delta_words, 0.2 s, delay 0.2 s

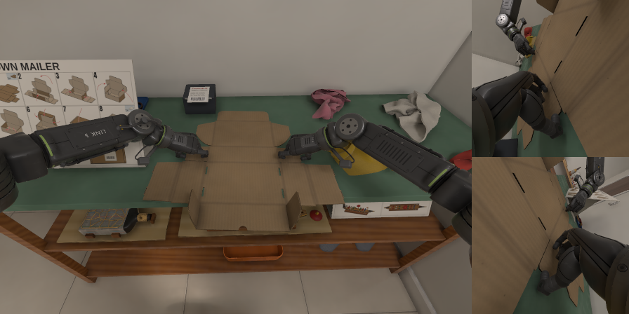R 177 486 470, -10 93 36, -99 -10 -1, 31, tips 12 9 91, 13 69 91, 5 37 62, -8 34 55, -18 33 50. L -133 486 477, 11 93 36, -99 10 6, 31, tips 11 -9 91, 13 -69 91, 5 -36 62, -9 -33 56, -18 -33 50. Base. Head -2 45. Camera 488, 0 71 70, 100 0 0

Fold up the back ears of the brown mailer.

R left 5 up 11 ccw 2 tipleft 6 close 1t501501500i500500500m500500501r500500500l500500500 L right 5 up 12 tipnear 1 cw 2 tipright 6 close 1t502499500i500500500m500499499r500500500l500500500 B500500500 E500500
